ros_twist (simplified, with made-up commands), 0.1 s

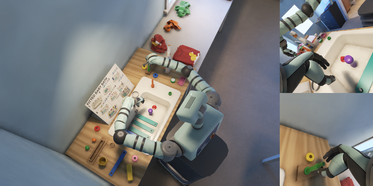R 711 -262 215, 0 0 -100, 87 -50 0, 31, tips 12 18 105, 18 61 105, 3 61 105. L 500 61 173, 0 0 -100, 0 100 0, 30, tips 12 -18 104, 18 -60 105, 3 -60 105. Base. Camera -29 454 1597, 37 -29 -88, -71 -70 -8

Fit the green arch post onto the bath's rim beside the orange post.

right_twist: {linear: {x: -0.002, y: -0.001, z: -0.129}, angular: {x: 0.00, y: 0.00, z: 0.00}}
right_gripper: {position: 0.030}
right_thumb: {thumb_x: -0.002, thumb_y: 0.021, thumb_z: 0.000}
right_index: {index_x: 0.000, index_y: -0.015, index_z: 0.000}
right_middle: {middle_x: 0.000, middle_y: -0.015, middle_z: 0.000}
left_twist: {linear: {x: 0.000, y: 0.000, z: 0.000}, angular: {x: 0.00, y: 0.00, z: 0.00}}
left_gripper: {position: 0.030}
left_thumb: {thumb_x: 0.000, thumb_y: 0.000, thumb_z: 0.000}
left_index: {index_x: 0.000, index_y: 0.000, index_z: 0.000}
left_middle: {middle_x: 0.000, middle_y: 0.000, middle_z: 0.000}
cmd_vel: {linear: {x: 0.000, y: 0.000}, angular: {z: 0.00}}
